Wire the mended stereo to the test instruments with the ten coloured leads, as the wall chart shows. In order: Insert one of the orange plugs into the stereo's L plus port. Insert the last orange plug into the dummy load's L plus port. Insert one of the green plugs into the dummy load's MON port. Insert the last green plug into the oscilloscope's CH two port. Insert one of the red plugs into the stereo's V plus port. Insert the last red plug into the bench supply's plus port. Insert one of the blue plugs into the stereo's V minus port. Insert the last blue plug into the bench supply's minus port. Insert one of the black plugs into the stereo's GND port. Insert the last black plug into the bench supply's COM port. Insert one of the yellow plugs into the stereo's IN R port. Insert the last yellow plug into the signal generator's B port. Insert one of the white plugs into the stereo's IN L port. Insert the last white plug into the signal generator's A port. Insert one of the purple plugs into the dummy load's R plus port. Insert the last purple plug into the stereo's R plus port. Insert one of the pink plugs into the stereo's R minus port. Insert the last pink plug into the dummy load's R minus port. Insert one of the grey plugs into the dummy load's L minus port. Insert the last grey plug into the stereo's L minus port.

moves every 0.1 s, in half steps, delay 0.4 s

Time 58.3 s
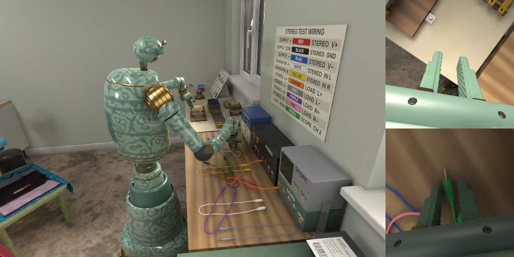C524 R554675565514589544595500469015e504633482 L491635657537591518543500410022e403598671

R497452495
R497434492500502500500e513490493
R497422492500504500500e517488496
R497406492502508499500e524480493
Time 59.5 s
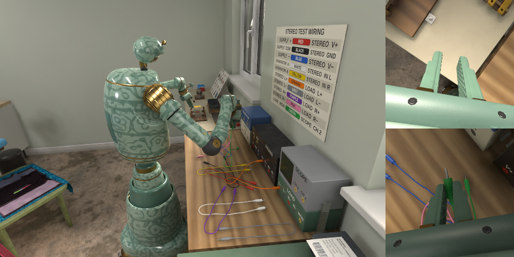C524 R553632560522587544589500455010e517621478 L491635657537591518543500410022e403598671

R497384492506512498500e546414499
R499384496507512495500e540414501
R500384497510510493500e534416503
R502384499511508492500e527418503
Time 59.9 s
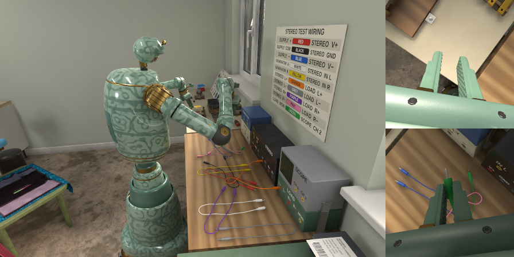C524 R552608557529585544584500445010e528606477 L491635657537591518543500410022e403598671

R503386500511506492500e520420508
R503390500511506492500e515426511
R501400502510506493500e511434512
R501418502508504494500
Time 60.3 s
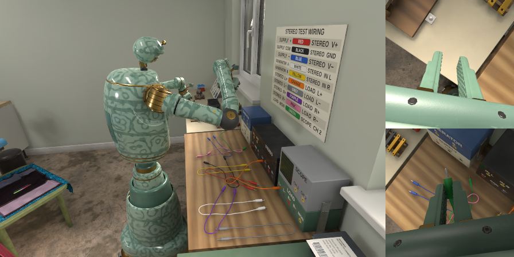C524 R552586557535581546580500439010e534592477 L491635657537591518543500410022e403598671

R503434500508504494500
R500442500507504495500
R500442500505502494500
R501440502505502494500e501464512
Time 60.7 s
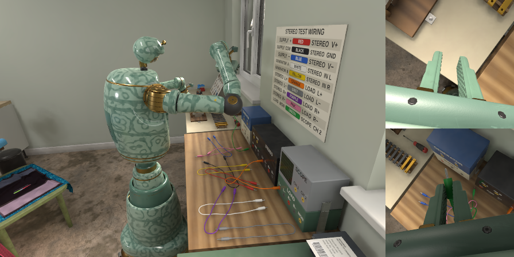C524 R553564557542576550577500436010e537576479 L491635657537591518543500410022e403598671

R501440502507504495500e500468514
R500442500507504495500
R502438499505504494500
R502428499507504493500
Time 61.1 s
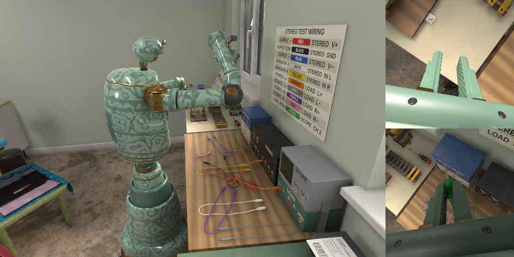C524 R553549557546571553575500434010e538564481 L491635657537591518543500410022e403598671

R501416502509504491500e493452517
R501402502509506491500e490444524
R501390502510506490500e483434524
R502386499512506489500e480434527
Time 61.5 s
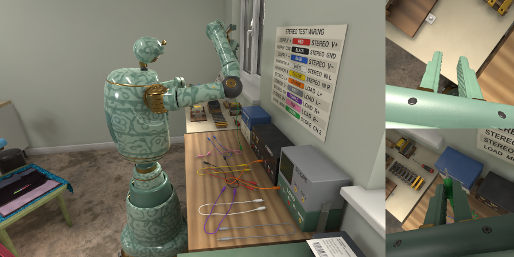C524 R554538557550568554573500432010e537558482 L491635657537591518543500410022e403598671

R502392499511506487500e478440531
R502412499509506491500e480454527
R500440500505504494500
R500470500504502495500
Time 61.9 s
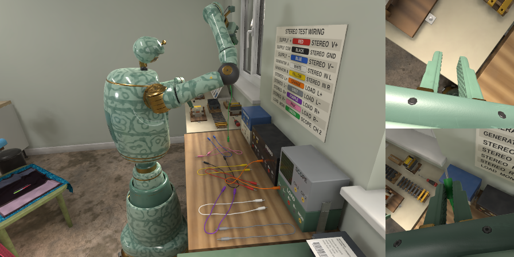C524 R554516558556561556571500429010e535545487 L491635657537591518543500410022e403598671

hold
hold
hold
R499498498
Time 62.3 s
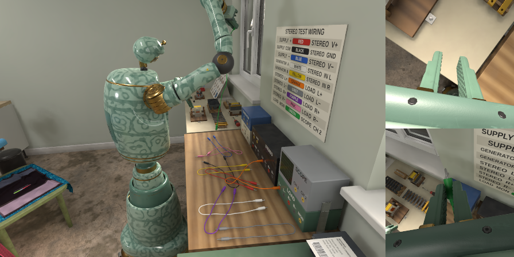C524 R554500558561555557568500427010e530534493 L491635657537591518543500410022e403598671

hold
hold
hold
hold
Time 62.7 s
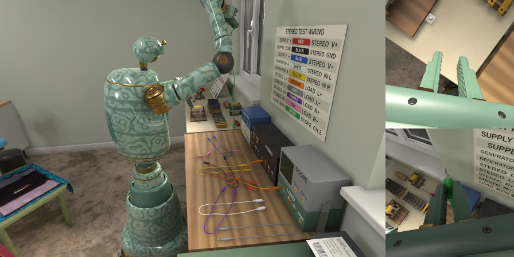C524 R554499558562554558568500427010e530534493 L491635657537591518543500410022e403598671

hold
hold
hold
hold
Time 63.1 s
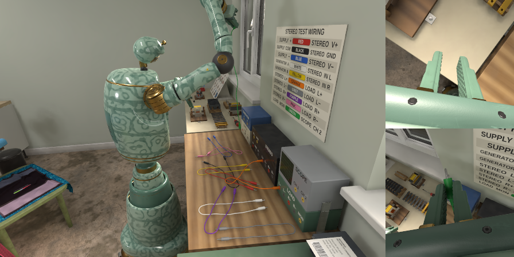C524 R554499558562554558568500427010e530534493 L491635657537591518543500410022e403598671

hold
hold
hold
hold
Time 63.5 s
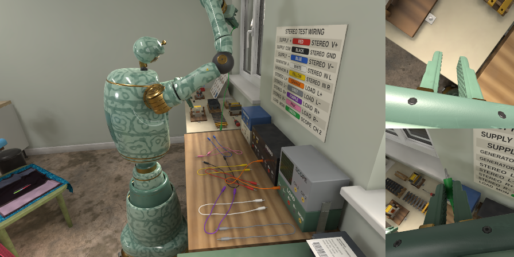C524 R554499558562554558568500427010e530534493 L491635657537591518543500410022e403598671

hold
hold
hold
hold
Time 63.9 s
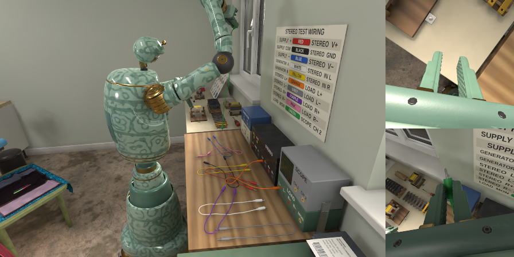C524 R554499558562554558568500427010e530534493 L491635657537591518543500410022e403598671

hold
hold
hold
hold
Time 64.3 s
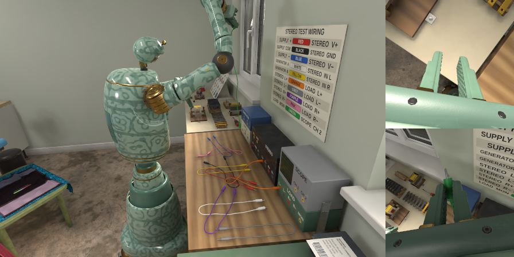C524 R554499558562554558568500427010e530534493 L491635657537591518543500410022e403598671

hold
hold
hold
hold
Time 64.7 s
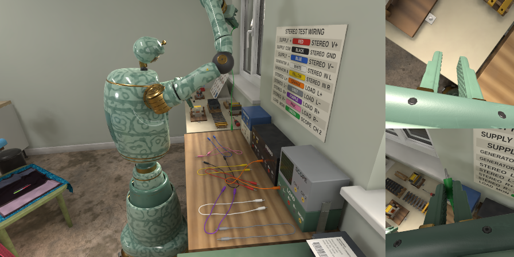C524 R554499558562554558568500427010e530534493 L491635657537591518543500410022e403598671

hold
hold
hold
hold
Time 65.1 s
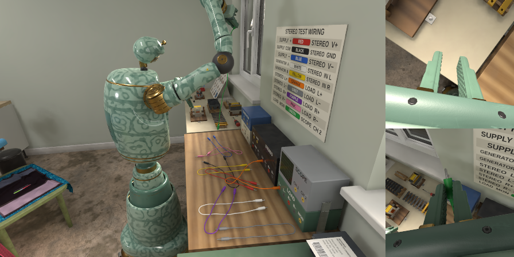C524 R554499558561554558568500427010e530534493 L491635657537591518543500410022e403598671

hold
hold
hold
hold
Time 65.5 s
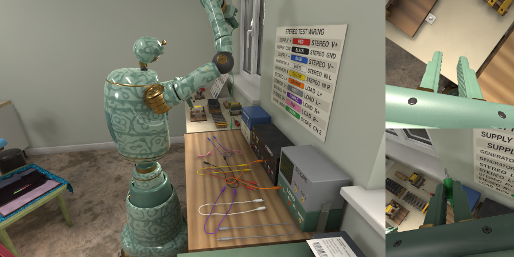C524 R554499558562554558568500427010e530534493 L491635657537591518543500410022e403598671

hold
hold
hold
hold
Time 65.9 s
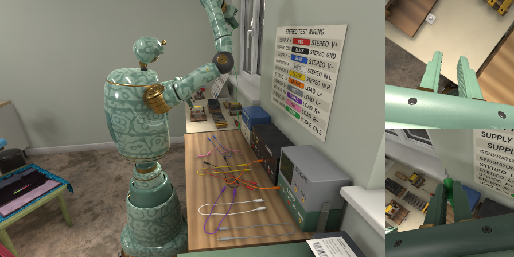C524 R554499558562554558568500427010e530534493 L491635657537591518543500410022e403598671

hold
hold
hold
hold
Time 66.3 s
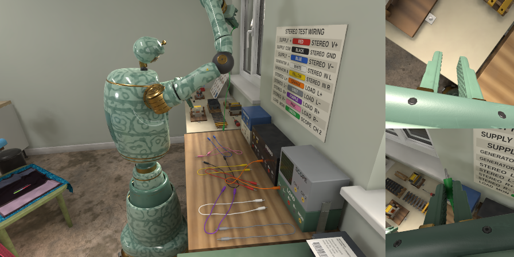C524 R554499558561554558568500427010e530534493 L491635657537591518543500410022e403598671

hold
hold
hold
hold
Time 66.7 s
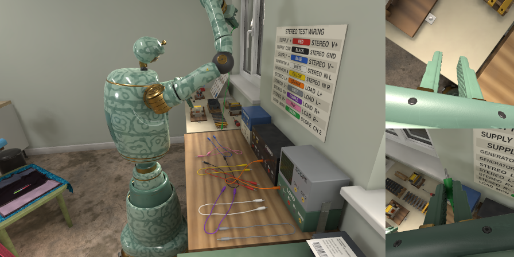C524 R554499558561554558568500427010e530534493 L491635657537591518543500410022e403598671

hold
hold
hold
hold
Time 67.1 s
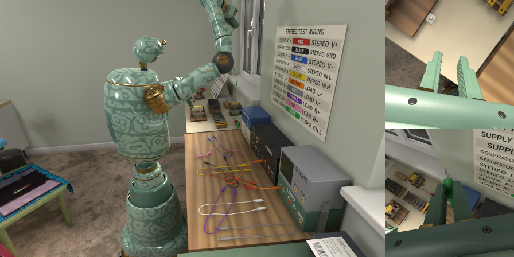C524 R554499558562554558568500427010e530534493 L491635657537591518543500410022e403598671

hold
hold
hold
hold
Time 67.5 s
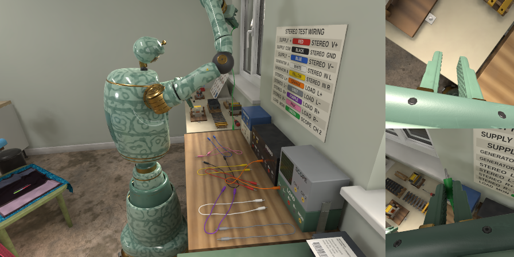C524 R554499558562554558568500427010e530534493 L491635657537591518543500410022e403598671

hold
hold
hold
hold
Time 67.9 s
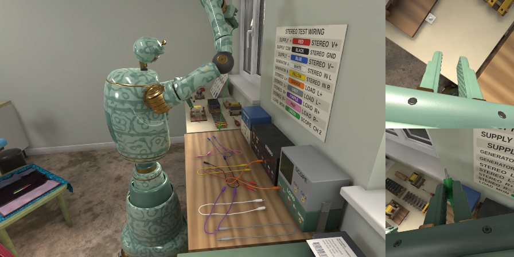C524 R554499558561554558568500427010e530534493 L491635657537591518543500410022e403598671

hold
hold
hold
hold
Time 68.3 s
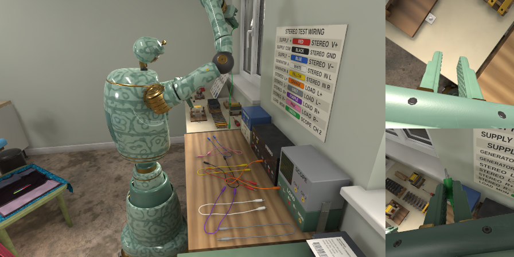C524 R554499558562554558568500427010e530534493 L491635657537591518543500410022e403598671

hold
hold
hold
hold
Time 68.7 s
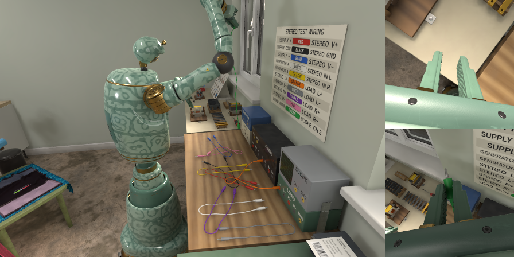C524 R554499558562554558568500427010e530534493 L491635657537591518543500410022e403598671

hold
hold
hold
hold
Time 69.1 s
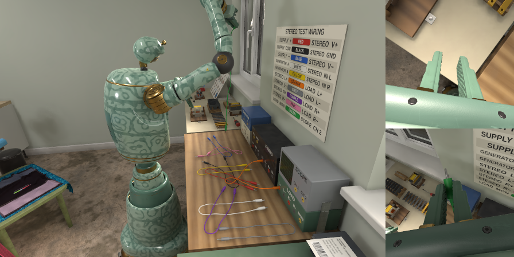C524 R554499558561554558568500427010e530534493 L491635657537591518543500410022e403598671

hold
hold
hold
B498497498
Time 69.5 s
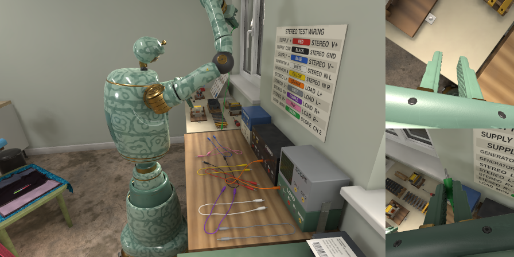C524 R554499558562554558568500427010e530534493 L491635657537591518543500410022e403598671

B494491495
B488483491
B483476488
B480470485
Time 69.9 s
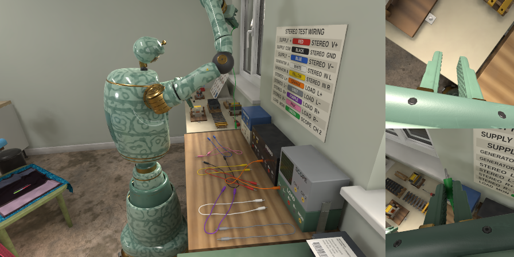C524 R554499558562554558568500427010e530534493 L491635657537591518543500410022e403598671

B477466482
B473462480
B471459479
B470458478
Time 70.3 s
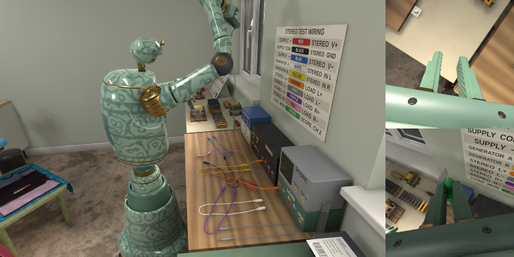C524 R553499544563554556566500425010e528534482 L493635645537591517541500409022e405598663

B470458478
B471459478
B474461480
B476465482
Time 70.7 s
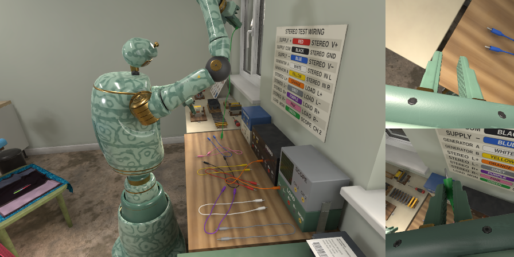C524 R549499511567554551561500421010e519534449 L496635617538591514534500406022e410598639

B479470484
B483476487
B488482491
B493489495
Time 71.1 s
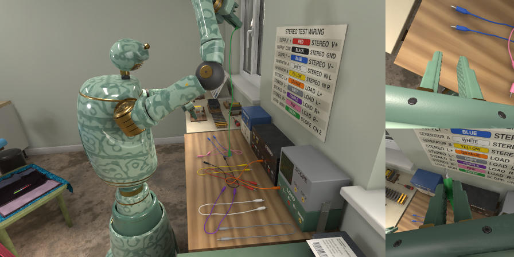C524 R545499486570554548556500417010e512534429 L497635594539591512529501404022e412598624

hold
hold
hold
hold
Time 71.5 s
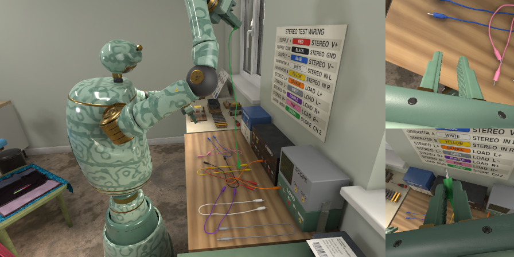C524 R541499470571554545554500416010e506534412 L497635580540591511526501403022e414598611

hold
hold
hold
hold
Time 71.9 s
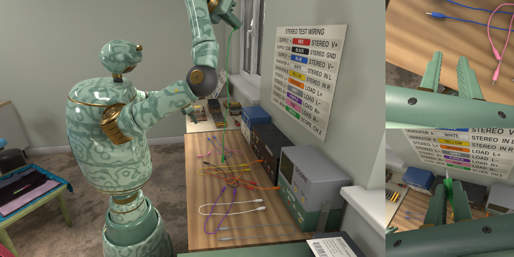C524 R541499470571554545553500415010e505534411 L497635580540591511526500403022e414598609

hold
hold
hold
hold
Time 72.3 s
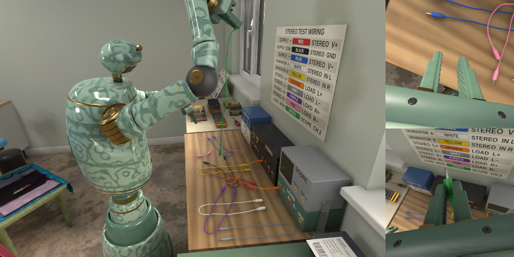C524 R541499470571554545553500415010e505534411 L497635580540591511526500403022e414598609

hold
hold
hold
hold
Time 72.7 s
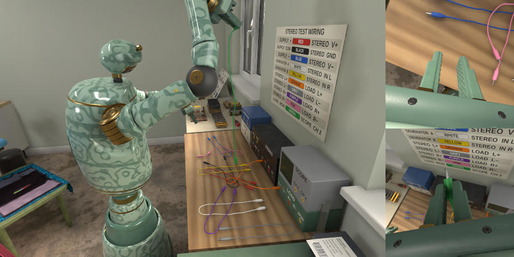C524 R541499470571554545553500415010e505534411 L497635580540591511526500403022e414598609

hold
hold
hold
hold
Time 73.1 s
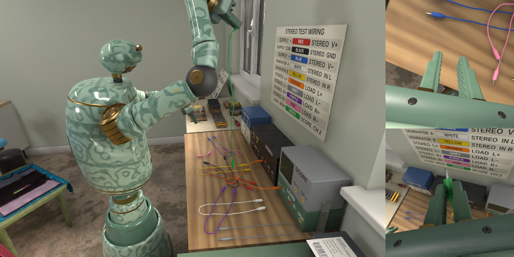C524 R541499470571554545553500415010e505534411 L497635580540591511526500403022e414598609

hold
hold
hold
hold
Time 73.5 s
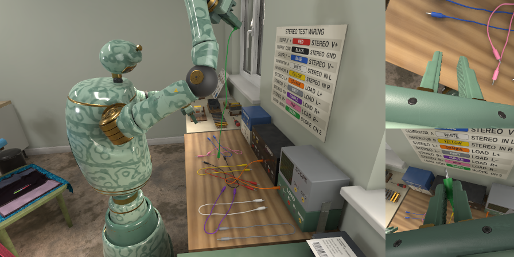C524 R541499470571554545553500415010e505534411 L497635580540591511526500403022e414598609

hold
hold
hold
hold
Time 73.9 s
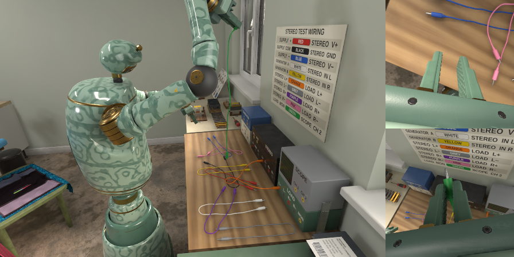C524 R541499470571554545553500415010e505534411 L497635580540591511526500403022e414598609

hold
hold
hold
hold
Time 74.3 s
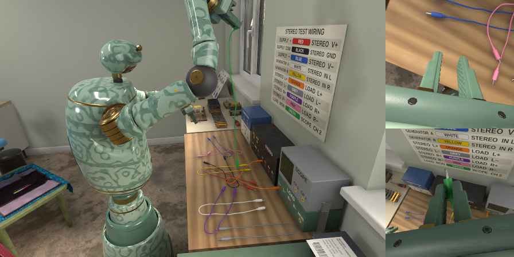C524 R541499470571554545553500415010e505534411 L497635580540591511526500403022e414598609

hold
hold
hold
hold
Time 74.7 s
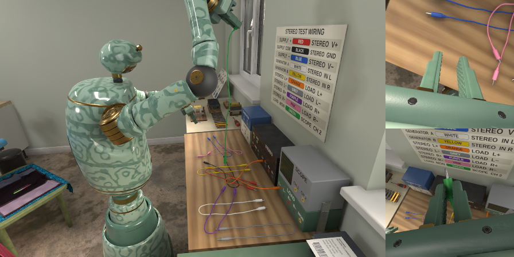C524 R541499470571554545553500415010e505534411 L497635580540591511526500403022e414598609

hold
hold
R498500501
R490500507498494501500
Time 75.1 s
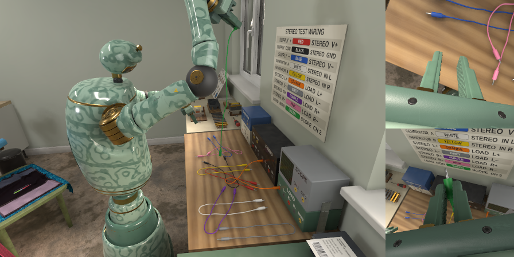C524 R541499470571554545553500415010e505534411 L497635580540591511526500403022e414598609

R479502515496490505500
R471502521496486508500
R469504525496482508500
R469504525495482506500
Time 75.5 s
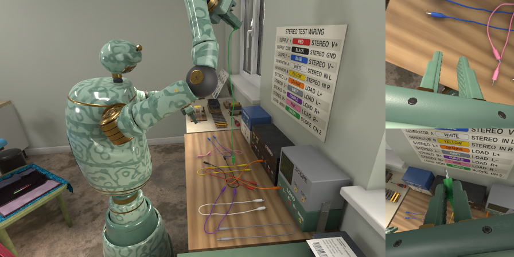C524 R540500470570554546555500416010e505534411 L497635580540591511526500403022e414598609

R467506526495482506500
R461512528493478507500e493488497
R456520531491476509500
R454536533493476510500
